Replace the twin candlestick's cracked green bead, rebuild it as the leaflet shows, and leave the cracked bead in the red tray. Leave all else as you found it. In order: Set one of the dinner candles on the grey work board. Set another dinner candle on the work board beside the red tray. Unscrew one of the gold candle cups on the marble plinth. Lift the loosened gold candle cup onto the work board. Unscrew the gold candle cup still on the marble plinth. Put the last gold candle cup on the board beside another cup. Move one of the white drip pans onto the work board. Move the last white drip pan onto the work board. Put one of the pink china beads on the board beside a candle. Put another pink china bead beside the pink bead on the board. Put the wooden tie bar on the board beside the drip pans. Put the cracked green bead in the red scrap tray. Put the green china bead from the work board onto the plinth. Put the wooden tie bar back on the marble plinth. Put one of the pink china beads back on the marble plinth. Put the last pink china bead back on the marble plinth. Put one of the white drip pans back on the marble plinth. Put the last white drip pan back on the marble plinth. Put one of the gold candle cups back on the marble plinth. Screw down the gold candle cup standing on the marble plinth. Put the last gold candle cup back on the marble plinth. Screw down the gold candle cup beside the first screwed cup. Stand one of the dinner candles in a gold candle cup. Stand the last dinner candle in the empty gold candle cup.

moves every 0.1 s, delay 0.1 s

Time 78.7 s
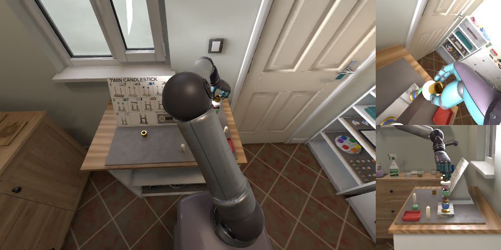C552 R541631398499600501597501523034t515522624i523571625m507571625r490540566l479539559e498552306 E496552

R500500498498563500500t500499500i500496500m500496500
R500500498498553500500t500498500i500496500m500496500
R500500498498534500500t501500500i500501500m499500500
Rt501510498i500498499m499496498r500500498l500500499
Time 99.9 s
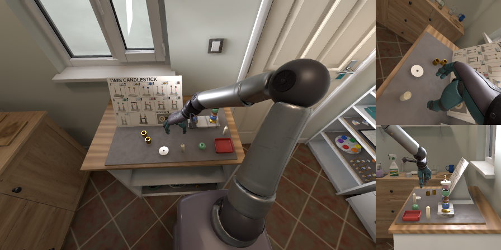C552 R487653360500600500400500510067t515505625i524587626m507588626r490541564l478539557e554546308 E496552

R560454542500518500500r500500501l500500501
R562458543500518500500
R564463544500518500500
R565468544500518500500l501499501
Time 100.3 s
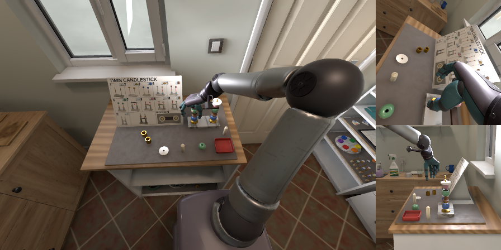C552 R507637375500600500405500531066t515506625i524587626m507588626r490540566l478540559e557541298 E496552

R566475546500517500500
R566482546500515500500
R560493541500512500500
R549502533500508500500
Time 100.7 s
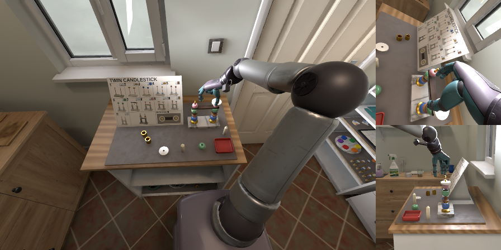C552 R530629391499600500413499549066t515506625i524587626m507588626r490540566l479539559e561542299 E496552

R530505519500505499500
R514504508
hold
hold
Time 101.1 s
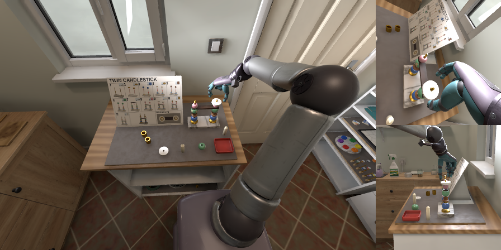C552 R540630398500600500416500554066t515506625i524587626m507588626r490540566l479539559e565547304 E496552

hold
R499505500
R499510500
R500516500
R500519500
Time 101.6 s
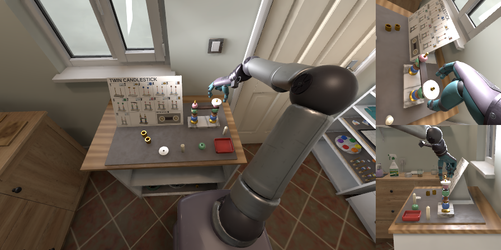C552 R540632398500600500416500554066t515506625i524587626m507588626r490540566l479539559e565547305 E496552

R500516499
R500510499t500504500i500495500m500494500
R500505499t500510500i500489500m500488500
R500502499i500489500m500488500
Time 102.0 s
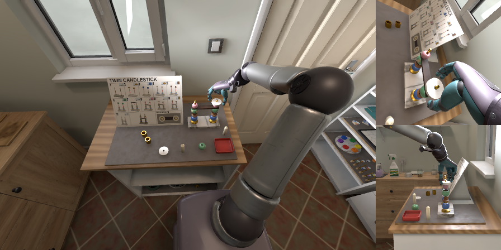C552 R540638398500600500416500554064t515507625i524586626m507586626r490540566l479539559e566549306 E496552

Rt500510500i500494500m500494500
Rt500498499i500499499m500499499
Rt501509499i499494499m500495498r500500499l500500499
Rt502520496i499489498m499489497r500500497l500500497
Rt502529494i498486498m499486496l501500497
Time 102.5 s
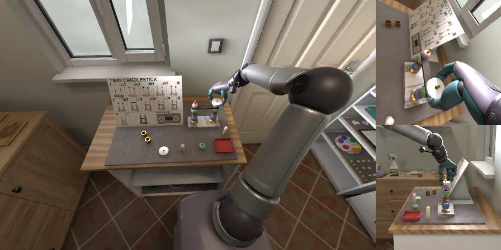C552 R540638398500600500416500554049t515513624i524577625m507577625r490540566l479539559e566549307 E496552

Rr500500497
Rt502529493i498483497m500485496r500500497l501501498
Ri499483497r500500497l500500498
R500498499r500500497l500500498
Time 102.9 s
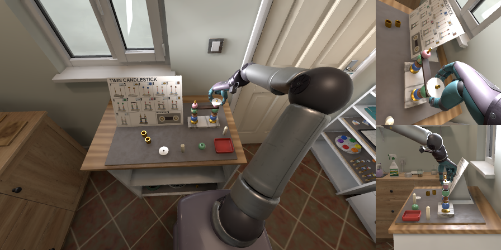C552 R540638398500600500416500554046t515515624i523577625m506575625r490540562l479539556e566549307 E496552

Rr500500497l500500498
hold
Ri498484497r500501498l500501498
hold
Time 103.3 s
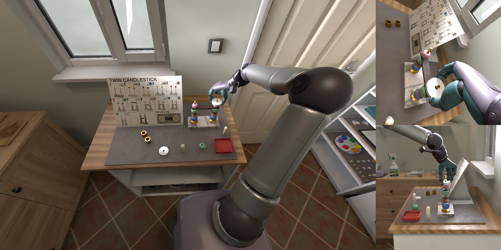C552 R540638398500600500416500554046t515515624i524576625m506575625r491540559l479540553e566549306 E496552

hold
R500497499r499501498l500501499
R500494499
R500488499
R500482499r500502499l500501499
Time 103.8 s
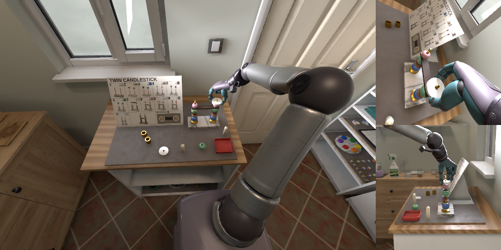C552 R540637398500600500416500554046t515515624i524576625m506575625r490541556l478541551e566549306 E496552

R500475499
R497472497
R483473489500498500500
R466479479500496500500
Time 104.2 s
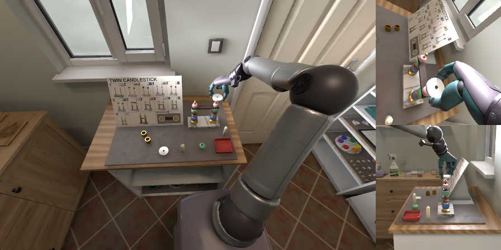C552 R539629398500600500416500554046t515515624i524576625m506575625r490543556l478542550e565547304 E496552

R448491471500492500500
R437503468500488500500
R431515468500485500500
R430523470500483501500
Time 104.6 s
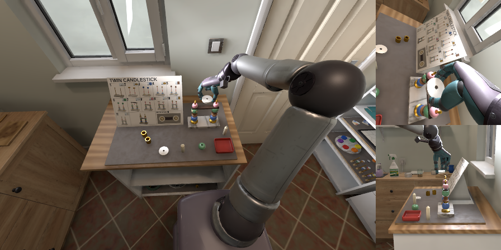C552 R521627389500600500411500545046t515515624i524576625m506575625r490543556l478542550e559542299 E496552

R432530473500482501500
R434535475500482501500
R436541479500482500500
R438545481500482500500
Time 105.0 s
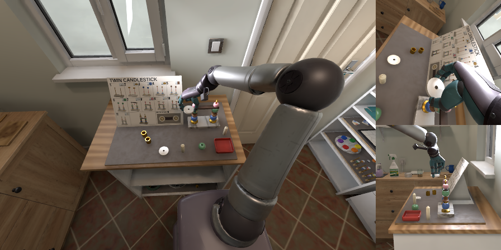C552 R498638380500600500403500525046t515515624i524576625m506575625r490543556l478542550e556543304 E496552

R441550484500482500500
R443554486501483500500
R447557489501484501500
R451560491501485501500
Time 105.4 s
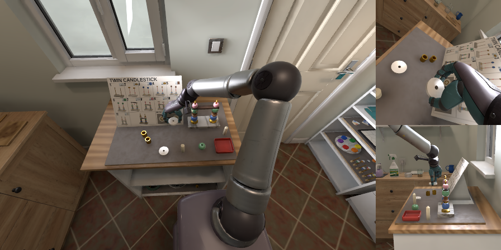C552 R477655375500600500400500504046t515515624i524576625m506575625r490543556l478542550e550552318 E496552

R461559493500488501500
R471555495500492500500
R483542497500496500500
R493528499501498500500
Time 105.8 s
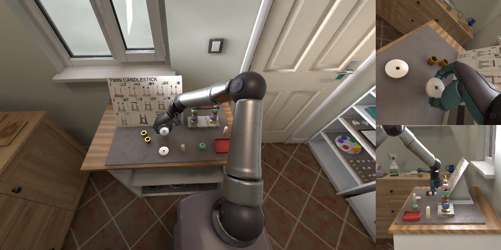C552 R464676373500600499400500491046t515515624i524576625m506575625r490543556l478542550e543567332 E496552

R499516499
R501508499
R501503499
hold
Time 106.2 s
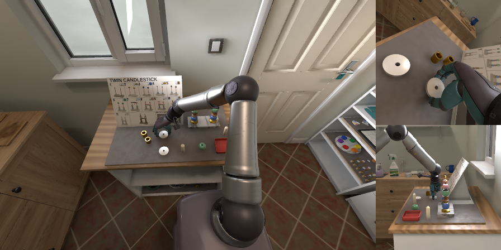C552 R463682373500600500401500490046t515515624i524576625m506575625r490543556l478542550e541573336 E496552

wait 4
R502499500
hold
hold
hold
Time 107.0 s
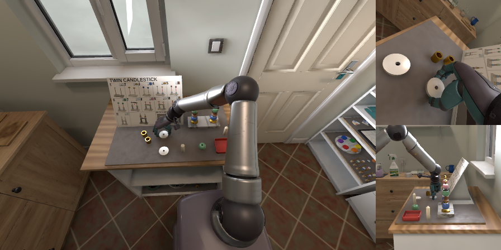C552 R463682373500600500401500490046t515515624i524576625m506575625r490543556l478542550e541573336 E496552

R501497499t501522496i498488498m500489497
R501495499t500508499i499496499m500496499
R501490499t500499500i500501500m500501500e497493496
R502484500t500497500i500503500m500503500
R510475504500503500500t500496500i500505500m500505500
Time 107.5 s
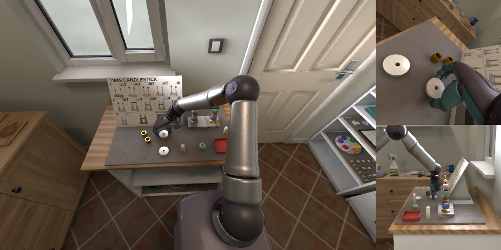C552 R463680373500600500401500490050t515512624i524577625m506576625r490543556l478542550e541572335 E496552

R521466509500507500500t500491500i500511500m500512500r500498504l500498504
R535456515500513500500t500494500i500509500m500510500l500499503
R544449519500518500500t501497500i500505500m500506500r500498507l501498506
R550445523500521500500r500500504l501499502
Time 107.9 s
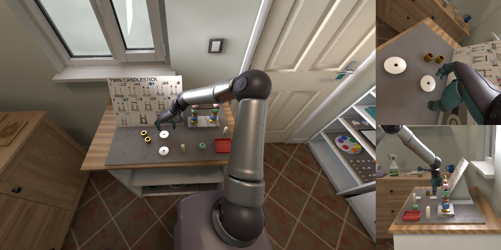C552 R471668377500600500400500499067t514505624i524587625m506587625r490541559l478541553e544564330 E496552

R552444524500523500500t500508500i500494500m500494500r500499506l501499505
R553445525500524500500t500504500i499499500m500499500
R553445525500524500500t500513500i499495500m500495500r500500501l500500502
R553446525500524500500t500504500i500495500m500495500r500500501l500500501
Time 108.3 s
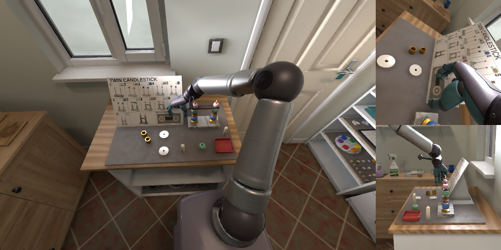C552 R488649386500600500404500527060t515510624i524585626m506585625r490540566l479539559e551552317 E496552

R553449525500522500500t500504500i500496500
R548458522500518500500t500502500i500495500m500495500
R541470518500513500500t500505500i500497500r500500499
R526483511500508500500t501516497i499492499m500492498r500500497l500500498
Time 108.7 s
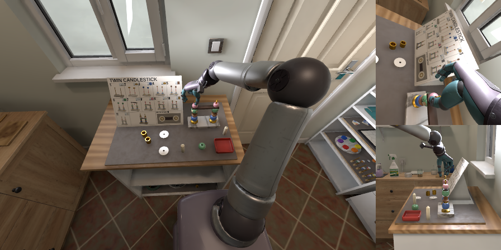C552 R505633394500600500413500550047t515516624i523579626m506578625r490540566l479539559e553545307 E496552

R513492506t500504499i500497499m500497499r500500499l501500500
R504497501t500496500i501500500m500501500r500500501l500500501
Rm500503501
hold
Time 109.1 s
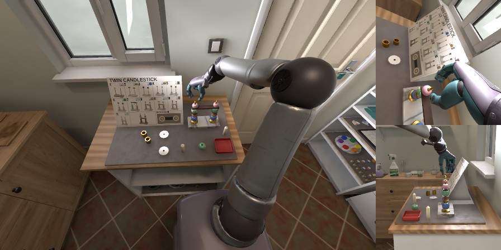C552 R510630397500600500416500554040t515521624i524575625m506575625r490540566l479539559e554544305 E496552

hold
hold
hold
R499500498
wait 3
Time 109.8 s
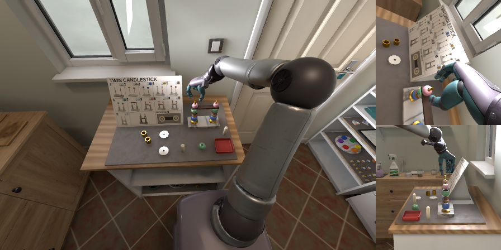C552 R510630396500600500416500554043t515518624i524576625m506576625r490540566l478539560e553544305 E496552

hold
R501509499
R500518499
R500529499
R500532499
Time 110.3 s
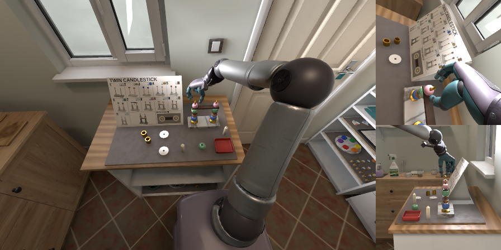C552 R510634396500600500416500554043t515518624i524576625m506576625r490540566l478539560e554544306 E496552

R501527499
R501518499t500506500i499494500m500494500
R501509499t500512500i499488500m500488500
Ri500488500m500488500
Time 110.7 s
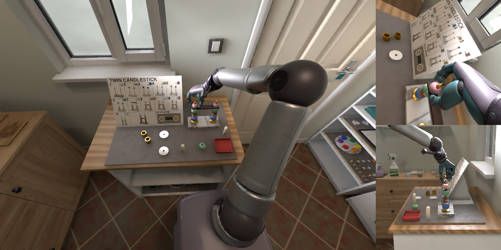C552 R510643396500600500416500554037t515521624i524573625m506573625r490540566l478539560e556548310 E496552

Rt500509500i500495500m500495500
Rt500503499i500498499m500499499
Rt501514496i499493498m500494497r500500498l501500498
Rt502523492i498487496m500488495r500500497
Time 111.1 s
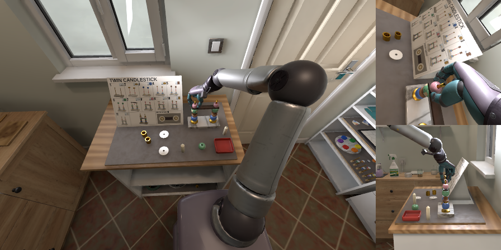C552 R510643396500600500416500554026t515526624i524567626m506567625r490540566l478539560e556548310 E496552

Rt503526491i498486496m499487495r500500497l501500497
Rt503526491i498485496m499486495r500500497
R500497499r500500497l501500497
R500493499i498485495r500500497
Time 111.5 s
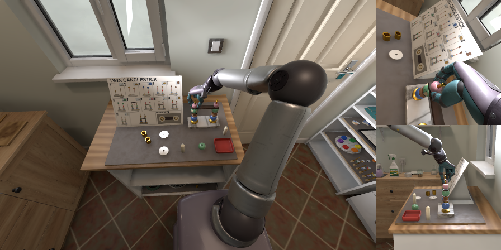C552 R510643396500600500416500554023t515528624i524566625m506566625r490540562l479539556e556548310 E496552

R500485499t503527490r500500497l500500498
R501474499r500500497l500500498
R501462499
R501452499r500501498l500501498
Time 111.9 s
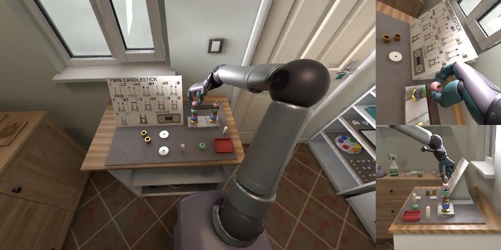C552 R510638396500600500416500554023t515527624i524565625m506566625r491540559l479539553e555546308 E496552

R498458492500499500500
R493476481500497500500
R487503467499493500500r499501499l500501499
R483527457499489500500
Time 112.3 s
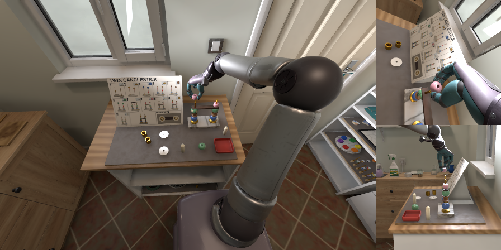C552 R509626393500600501415500552023t515527624i524566625m506566625r491541557l479540552e553542302 E496552

R481544452500486500500
R481553451500485500500r500502499l500501499e507504503
R482557452500485501500e510508511
R483559454500484501500e512514518
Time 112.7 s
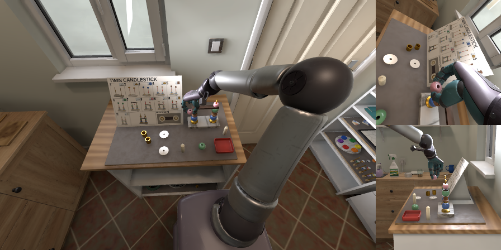C552 R502640377500600500407500538023t515528624i524566625m506566625r490542556l478542551e554541300 E496552

R485561457500484500500e516520526
R486564461500484500500e517528534
R488563467500486500500
R491561476500489500500
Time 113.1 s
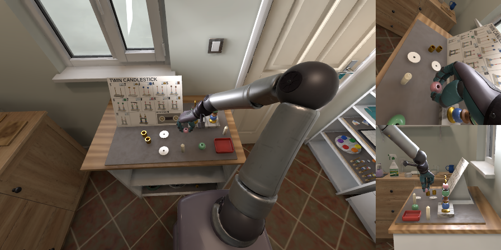C552 R497662363500600500402500520023t515528624i524566625m506566625r490543556l478542551e559547308 E496552

R494550485500493500500
R498536492
R499521496
R500511498
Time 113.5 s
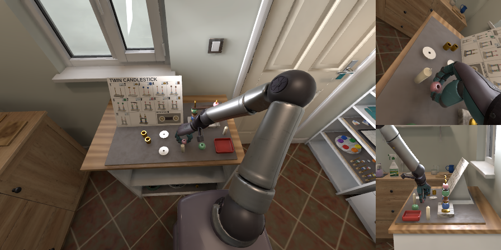C552 R495679358500600500401500512023t515528624i524566625m506566625r490543556l478542551e563559320 E496552

R500506499
hold
hold
hold
R501497500t501514496i498492498m500493498
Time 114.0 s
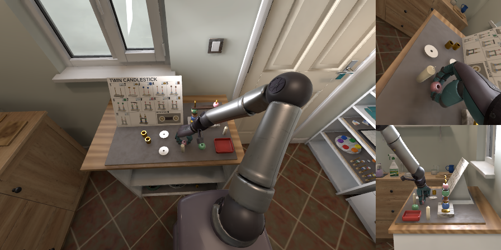C552 R494681358500600500401500512023t515527624i524566625m506566625r490543556l478542551e564561322 E496552

R501494500t500499500i500499500m500499500
R501486500t500498500i500502500m500502500
R502478500t500497500i500504500m500504500
R512467504500502500500t500491500i500511500m500511500r500499502l500499501
